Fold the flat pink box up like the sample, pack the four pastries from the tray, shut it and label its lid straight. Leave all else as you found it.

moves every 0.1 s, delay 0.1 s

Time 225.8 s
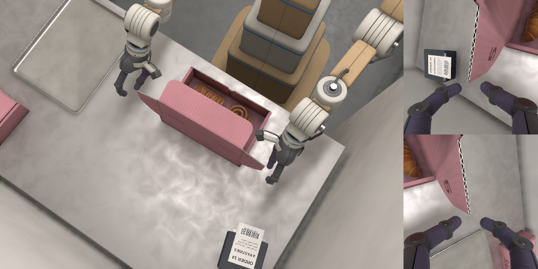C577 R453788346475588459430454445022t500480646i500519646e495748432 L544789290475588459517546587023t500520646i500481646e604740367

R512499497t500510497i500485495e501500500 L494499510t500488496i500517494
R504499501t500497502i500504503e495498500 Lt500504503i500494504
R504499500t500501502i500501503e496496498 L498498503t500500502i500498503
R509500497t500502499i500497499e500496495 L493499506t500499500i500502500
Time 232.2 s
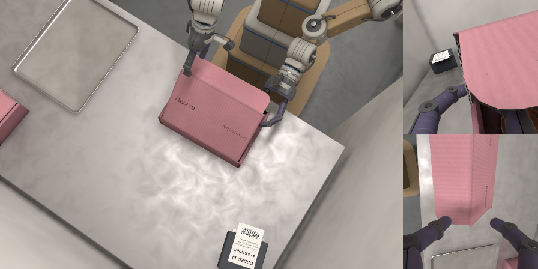C577 R496776360486595472451469419056t500464646i500536647e501753435 L543809328450525417419520555000t500507644i500494643e625769405

R501500501
R503512500502499499500
R504524499505498498500
R503527498506499497500
R501524499507500497500
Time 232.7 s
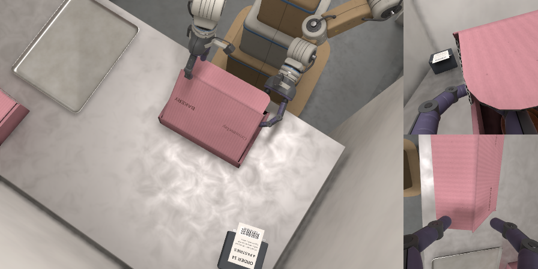C577 R497783360488597477452474416056t500464646i500536647e505754435 L543809328450525417419520555000t500507644i500494643e625769405

R500518499505500497500
R499514498503500498500
R498511497 Lt500476484i500533478
R497510495t500499500
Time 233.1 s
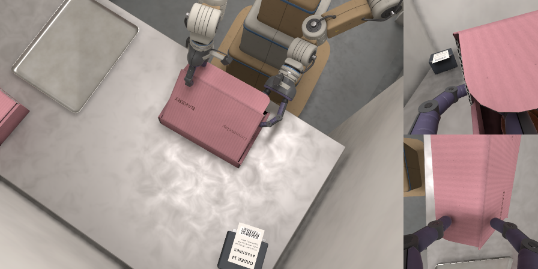C577 R497792359492598484451482415055t500464646i500536647e507753433 L543809328450525417419520555000t500507644i500494643e625769405

R496508494500500500500
R497507494501500499500t500506500i500494500
R497505496t500503500i500496499
R498503497t500506499i500491498
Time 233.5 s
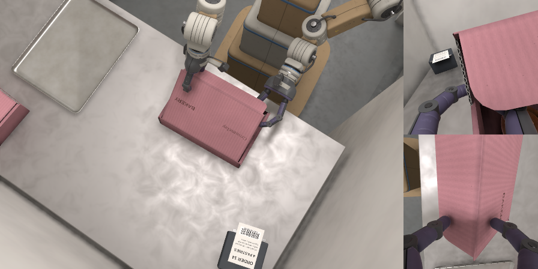C577 R495795356493599485450484415053t500464646i500534647e508751431 L543809328450525417419520555000t500507644i500494643e625769405

R499503498497500502500t500507499i500492499
R499502499495500504500
R499502500493500504500t500507499
R499502500492500504500t500507499i500497500
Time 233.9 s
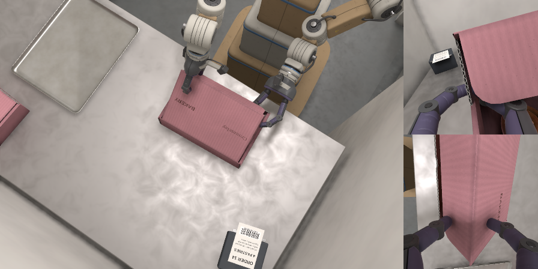C577 R495796355490598480451478416047t500466646i500529645e507753433 L543809328450525417419520555000t500507644i500494643e625769405

R499501499492500505500
R499501500492500505500
hold
R500500501498500501500t500504500i500496500
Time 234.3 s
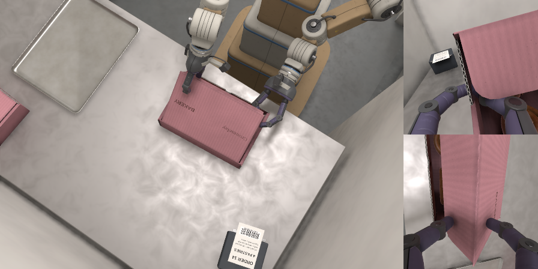C577 R494797354484594470453466419044t500469645i500530646e506757438 L543810327451525417419520555000t500507644i500494643e625769405

Rt500503500
hold
Lt500481488i500525485
Lt500493497i500509496
Lt500501500i500499500
Lt500503500i500497500
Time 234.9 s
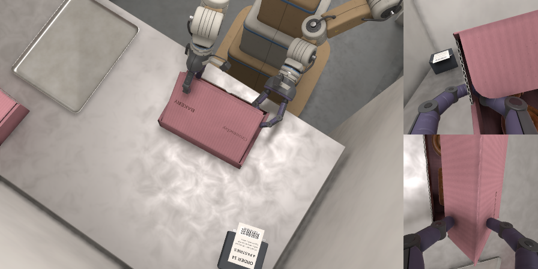C577 R494797354484594469453466419044t500469645i500530646e506757438 L543809327451525417418520554000t500509645i500493644e625769405

L500498501t500504500i500496500
hold
Lt500502500
R500500501
hold
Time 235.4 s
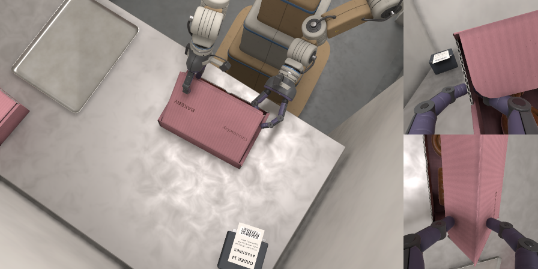C577 R494797354484594469453465419044t500469645i500529646e506757438 L543809327450525417419520555007t500513644i500489644e625769405

hold
Lt500501499
hold
L502498503
L508494514
R500501501499500501500 L516491525
R500503500497499502500 L524488528t500500501e530505514
R501506500495498503500 L528488524
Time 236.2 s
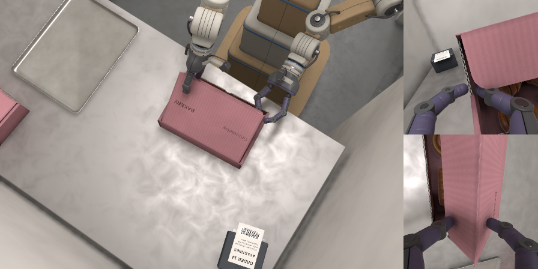C577 R494797354483593469454464419043t500469645i500529646e506757439 L548807334450525417419520555007t500513644i500489644e634771410

R501509502494498503500 L530489521t500501501i500497501
R503511505493499503500t500506499i500494499 L529490519t500503501i500496502
R504514508492500504500 L517493512t500503501i500495502
R505516509490500505500 L506496505t500503501
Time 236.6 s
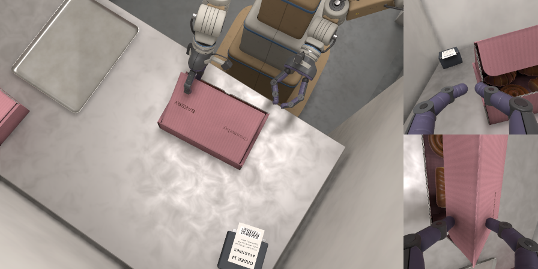C577 R495800355480589460457455422042t500470645i500528646e506761445 L560803343450526417419520555012t500515645i500487645e646771415

R503511506493500504500
R502505503 L500499500i500498501
R501501501
hold
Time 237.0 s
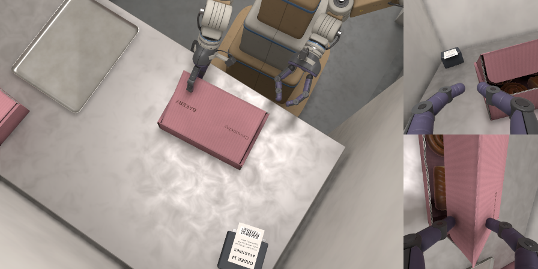C577 R495804356476585453459447425041t500470645i500528646e504763450 L560803343450525417419520555017t500517646i500484646e646771415

R501501501499500500500
R502508502496499502500
R502516503492498505500
R503519505490498506500
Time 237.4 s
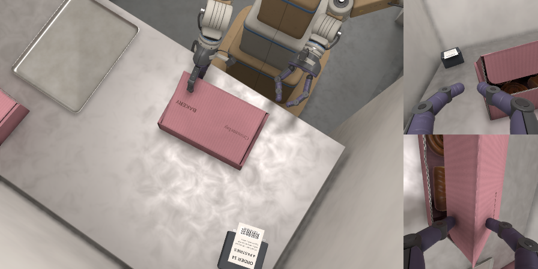C577 R496806356474582449461443427041t500470645i500528646e504765453 L560803343450525417419520555017t500517646i500483647e646771415

R504516506491499504500t500504500i500495500
R504510507500500500500t500501500i500498500
R504503507509500495500t500499500i500501500
R504499506514500492500t500497499i500501499
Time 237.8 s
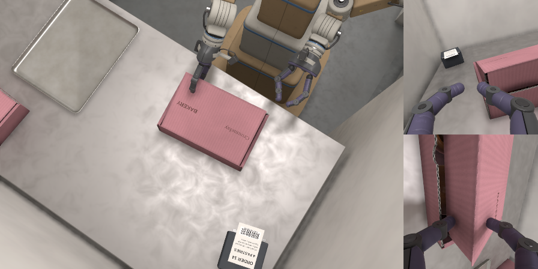C577 R497812358472578445464438430045t500469646i500531647e504766456 L560803343450525417419520555017t500517646i500483647e646771415

R504499507516500491500t500496499i500502499
R504501508515500492500t500495500i500502500
R505504508513500493500i500501500
R504510508509500496500t500498501
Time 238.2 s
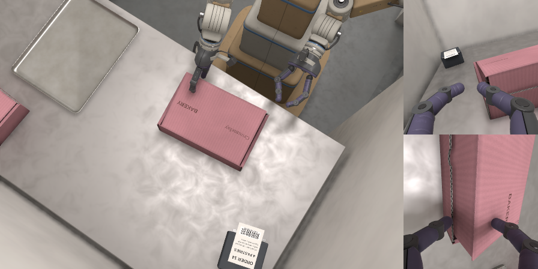C577 R498813361482591463457459419058t500464645i500539646e509764450 L560803343450525417419520555017t500517646i500483647e646771415

R503514506505500498500i500496500
R503516505i500494500
R502516504i500493500
R501513503i500492500
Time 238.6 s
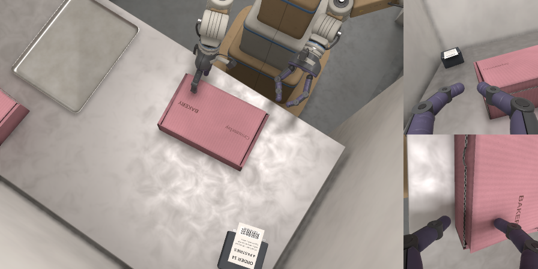C577 R500819363485594469456465417062t500463646i500541646e511764449 L560803343450525417419520555017t500517646i500483647e646771415

Ri500492500
R501492503i500493500
R502477504i500493500
R502465505i500499500
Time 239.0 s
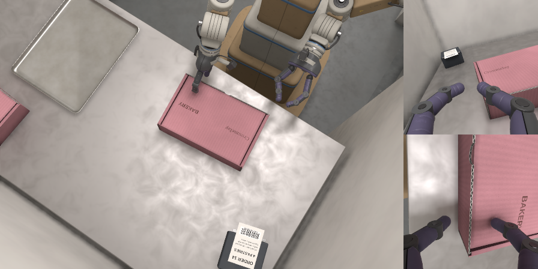C577 R500819364485594469456466417055t500463646i500534647e510764450 L560803343450525417419520555017t500517646i500483647e646771415

R503460506i500503500
R503473505
hold
hold
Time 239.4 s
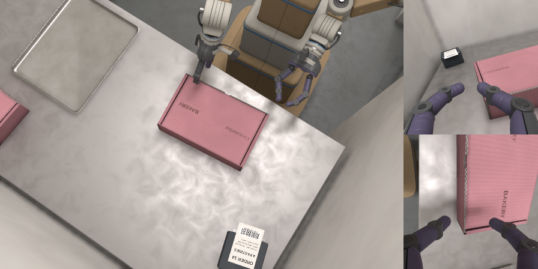C577 R501807366485594469456465417056t500463646i500535647e507764451 L560803343450525417419520555017t500517646i500483647e646771415

hold
hold
R500498501 B501500499
B505499492
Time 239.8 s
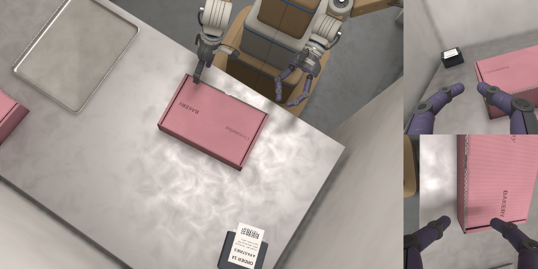C577 R501807366485594469456466417057t500463646i500536647e507764450 L560803343450525417419520555017t500517646i500483647e646771415

B513497479
B523495464
B531494451
B537492440
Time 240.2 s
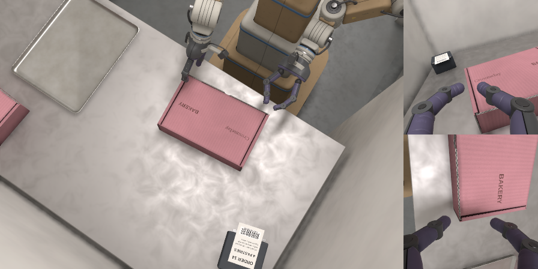C577 R487807368482594470448465422057t500463646i500536647e501764450 L544802339442525422424520562017t500517646i500483647e636771402

B539491436
B541490434
B539491437
B535492444
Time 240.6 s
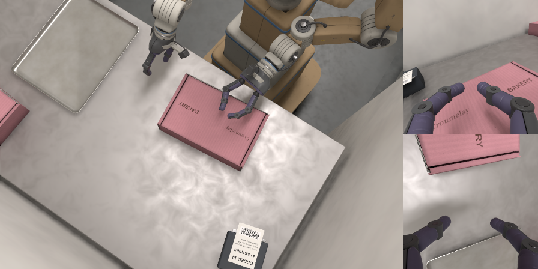C577 R460807374477594475434466433057t500463646i500536647e491764453 L510803335429525435438520576017t500517646i500483647e613771380

B528494456
B519496469
B510498484
hold
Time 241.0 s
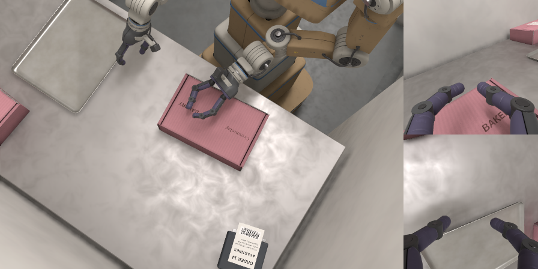C577 R447807379475594477428466440057t500463646i500536647e485764456 L493803336423525442445520581017t500517646i500483647e601771370

hold
hold
hold
hold
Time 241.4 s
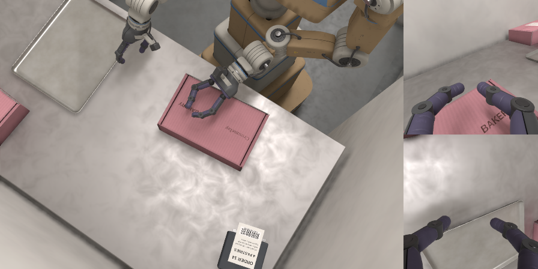C577 R448807380474594477428466440057t500463646i500536647e485764455 L494803336423525442445520581017t500517646i500483647e600771370

hold
hold
hold
L501499499
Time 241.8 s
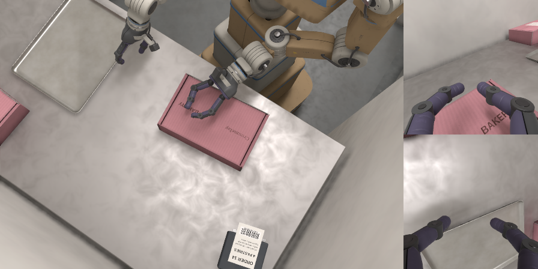C577 R447807379474594477428466440057t500463646i500536647e485764455 L493803336423525442445520581017t500517646i500483647e600771370

L502500493498500498500e500500500
L504501484494500494500e501500501
L507502475491500491500e503500502
L512502465488500488500e505500502
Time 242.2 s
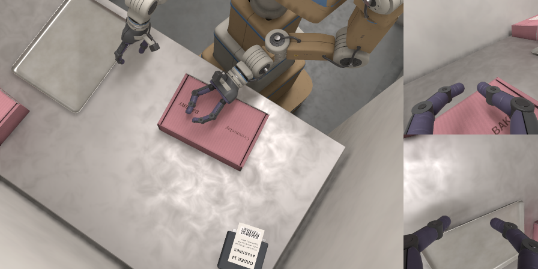C577 R447807379474594477428466440057t500463646i500536647e485764455 L495804329425526440447530579017t500517646i500483647e601771370

L519503456485500484500e507499502
L526504449483501481500e509499502
L534504446482501479500e511499503
L542504444481502477500e512498503
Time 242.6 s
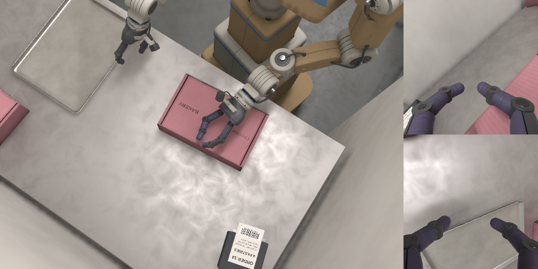C577 R447807379474594477428466440057t500463646i500536647e485764455 L506806308432531434460561569017t500517646i500483647e605771372

L548502447481502477500e512498504
L553501450481502476500e512498504
L553499458483502477500e511498504
L552498464485502478500e510497504
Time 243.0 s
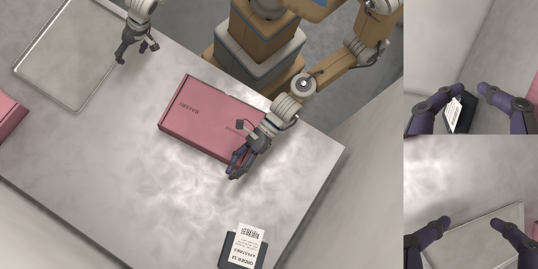C577 R448807379474594477428466440057t500463646i500536647e485764455 L527807286440534427489586550017t500517646i500483647e611770373

L546497472488502481500e508498503
L537497480490502485500e506499502
L525497488493501490500e504499502
L513497495e501499501
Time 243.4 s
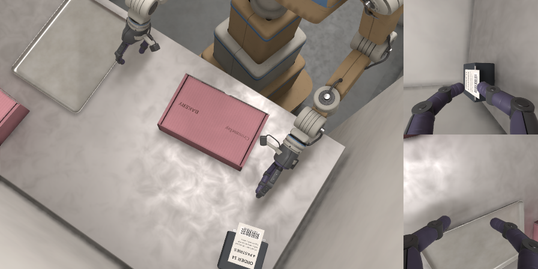C577 R448807379474594477428466440057t500463646i500536647e485764455 L543807277446536424510593536017t500517646i500483647e614769374

hold
hold
hold
L500499501
hold
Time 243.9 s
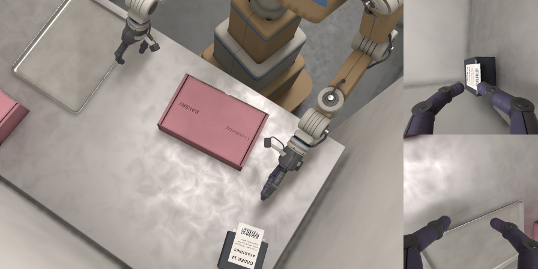C577 R448807379474594477428466440057t500463646i500536647e485764455 L544807276446536424511593536017t500517646i500483647e614769375

Lt500503500i500497500
L499498502499500499500
hold
L499498502
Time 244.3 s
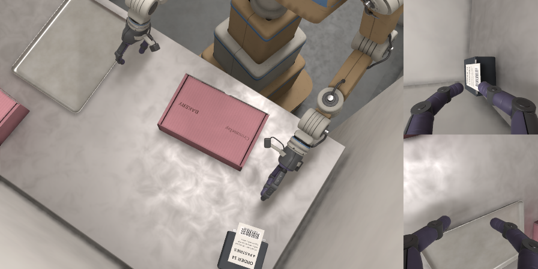C577 R448807379474594477428466440057t500463646i500536647e485764455 L544807276447536423512593535022t500520646i500481647e614769375

hold
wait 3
L500498502
L499498503
hold
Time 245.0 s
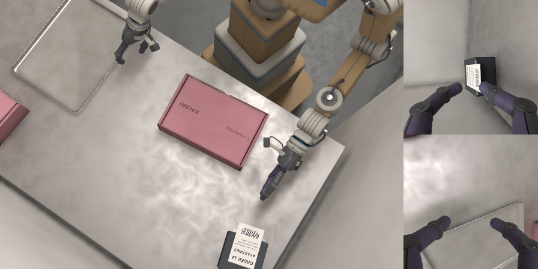C577 R448807379474594477428466440057t500463646i500536647e485764455 L544807276447536423512593535023t500520646i500480647e614769375

hold
hold
L498510491498500501500
L495522481495500502500
L494528477493500502500
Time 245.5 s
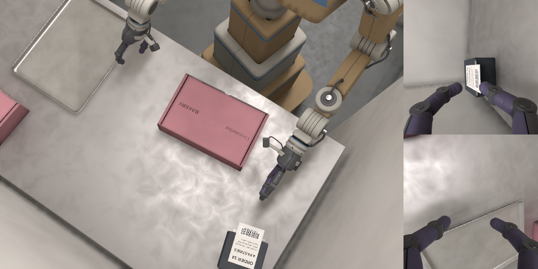C577 R448807379474594477428465440057t500463646i500536647e485764455 L543810274446534423511594533023t500520646i500480647e611770371

L494527477493500502500
L492523472494500502500
L490516468496500501500t500496500i500504500
L491508471t500497499i500506498
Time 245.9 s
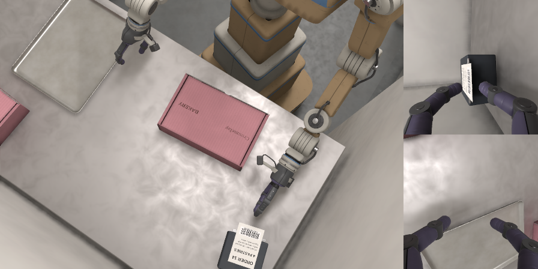C577 R448807379474594477428466440057t500463646i500536647e485764455 L539821262445524420507597524023t500520646i500480647e599769356

L494502478500499500500t500497500i500503500
L497499489t500497499i500506498
Lt500499501i500500501
Lt500497499i500506498
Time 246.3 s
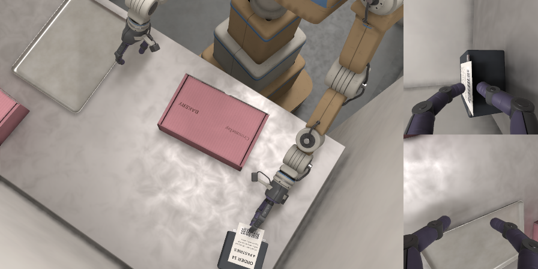C577 R448807379474594477428466440057t500463646i500536647e485764455 L537822253446523419507597523013t500516645i500486646e594768349

Lt500497501i500503501
Lt500496501
Lt500497501i500502501
Lt500495500i500504500
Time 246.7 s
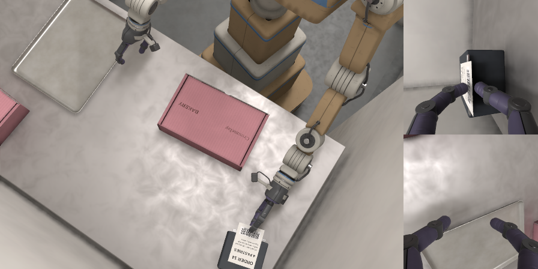C577 R448807379474594477428466440057t500463646i500536647e485764455 L537822253446523419507597523007t500512646i500489646e594768349

Lt500495500i500505500
Lt500495500i500505500
Lt500499500i500501500
Lt500495497i500507496
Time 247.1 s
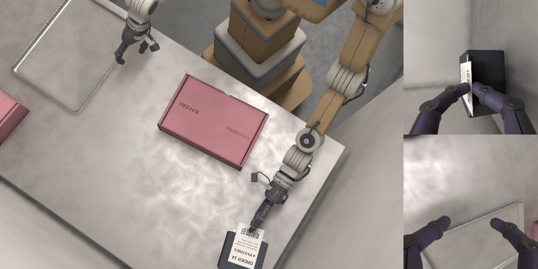C577 R448807379474594477428466440057t500463646i500536647e485764455 L537822253446523419507597523000t500508647i500492647e594768349

Lt500491495i500514493
Lt500488493i500518490
Lt500489494
hold
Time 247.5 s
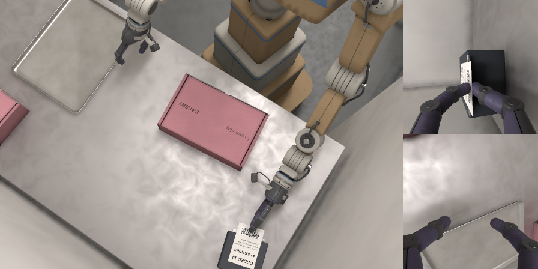C577 R448807379474594477428466440057t500463646i500536647e485764455 L537822253446523419507597523000t500506645i500494646e594768349

Lt500489495
hold
hold
L501493502499500500500
L501486502498501501500
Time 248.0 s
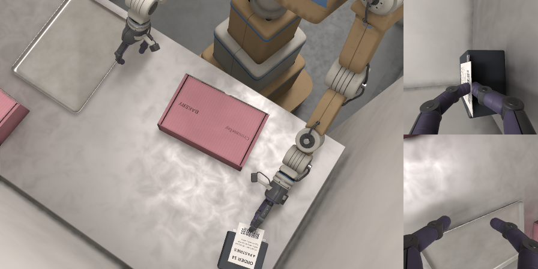C577 R448807379474594477428466440057t500463646i500536647e485764455 L537821253446523419507597523000t500506645i500494646e595768349

L501480504497500501500
L502475506496500501500
L503470509495500502500
L504467514495500502500
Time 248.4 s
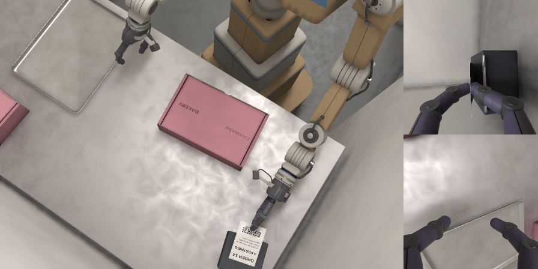C577 R448807379474594477428466440057t500463646i500536647e485764455 L537812255445518418506598518000t500506645i500494646e600769355

L509463531
L514461544500500500500
L511473533
L504489513
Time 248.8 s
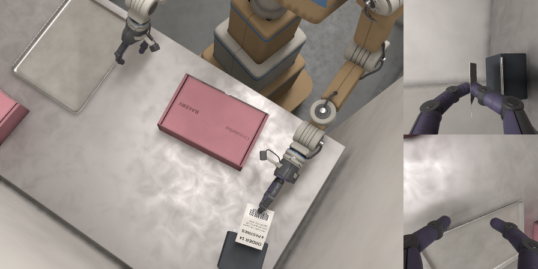C577 R448807380474594477428465440057t500463646i500536647e485764455 L542798268445517418505598517000t500506645i500494646e611770371

hold
hold
hold
hold
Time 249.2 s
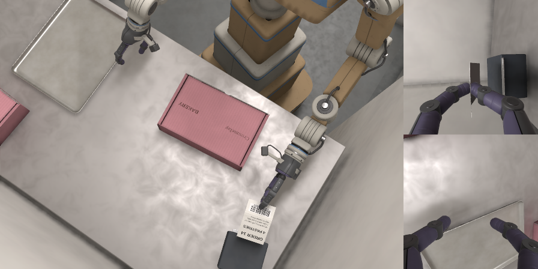C577 R447807379474594477428466440057t500463646i500536647e485764455 L542798268445517418505598517000t500506645i500494646e611770371

L501498503
hold
L500498502
hold
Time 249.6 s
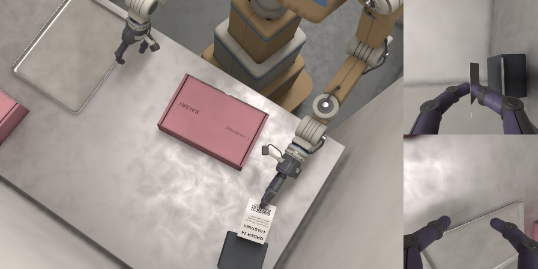C577 R448807379474594477428466440057t500463646i500536647e485764455 L542798269445517418505598517000t500506645i500494646e611770371

hold
B499499501
B492495509
B480488523
B467480538
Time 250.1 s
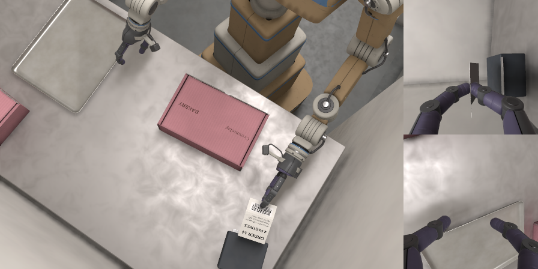C577 R449807379475594477429466438057t500463646i500536647e486764458 L545799270447517417505598517000t500506645i500494646e615770377

B459474547
B457473549
B462477543
B473484530
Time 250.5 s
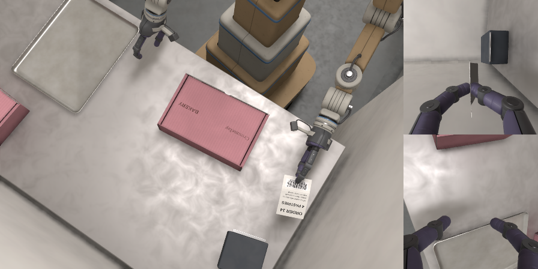C577 R463806387478594473438465429057t500463646i500536647e489764467 L573798292458516411502599517000t500506645i500494646e627770405

B487492514
hold
hold
hold
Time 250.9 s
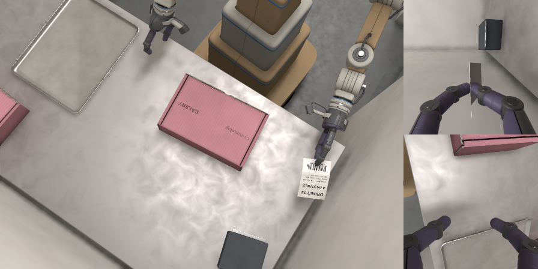C577 R466807387479594472441466427057t500463646i500536647e489764469 L580798297462517409502598517000t500506645i500494646e628770410

hold
hold
hold
hold
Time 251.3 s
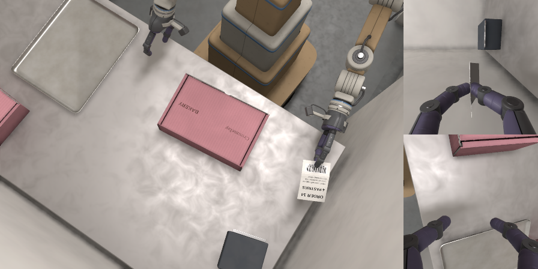C577 R466807388479594472441465427057t500463646i500536647e489764469 L580798297462517409502598517000t500506645i500494646e629770410

hold
hold
R496495510496516496500t500505500i500495500
R492492519493531492500t500512500i500488500
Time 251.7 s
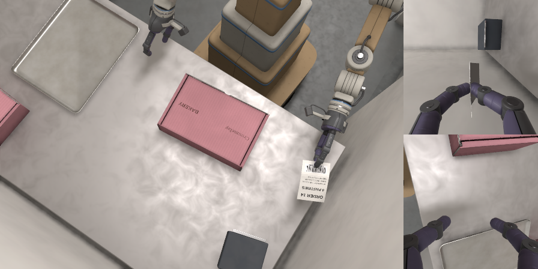C577 R466807387479594472439466429056t500463646i500536647e488764470 L580798297462517409502598517000t500506645i500494646e628770410

R489490522491537491500t500512500i500488500
R489491522491538491500t500512500i500488500
R490491521491538491500t500512500i500488500
R490491521492538490500t500506500i500494500
